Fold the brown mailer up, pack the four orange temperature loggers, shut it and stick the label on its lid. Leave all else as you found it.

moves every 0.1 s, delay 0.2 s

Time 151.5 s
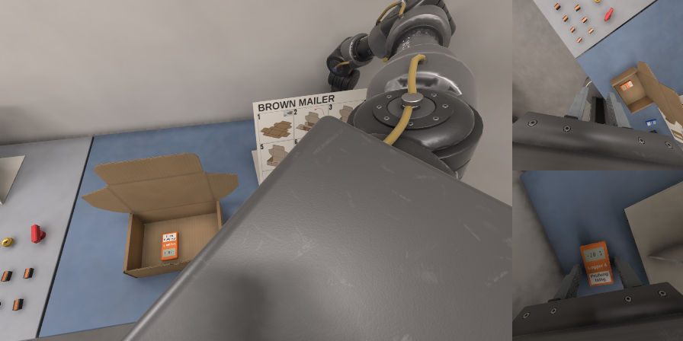C557 R577673420520598508503507400046e576559374 L389579268500600500560500580034e384494208 E448557

hold
R500500500501500500493
R500500500500500500504
hold
R500501500500500500500
hold
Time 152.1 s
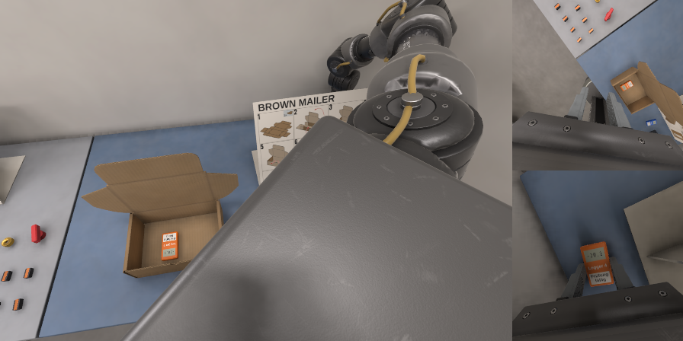C557 R577673420520598508503508400043e576559374 L389579268500600500560500580034e384494208 E448557

hold
R494475496
R488454493
R491459493
R496481495
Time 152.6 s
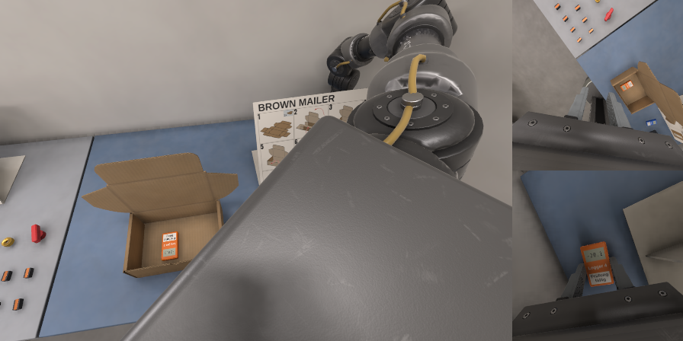C557 R576670419520598508503508400043e578557373 L389579268500600500560500580034e384494208 E448557

hold
hold
hold
hold
hold
